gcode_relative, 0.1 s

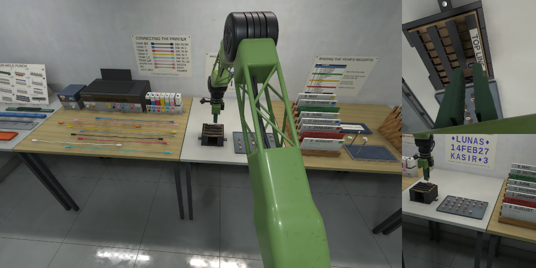R 946 182 117, 0 -1 -100, 100 0 0, 13. Base. Camera 25 202 794, 76 5 -64, 7 -100 0

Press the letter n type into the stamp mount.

G91 G1 X0.9 Y2.8 Z-2.2 A0.0 B0.0 C0.0 S0.0
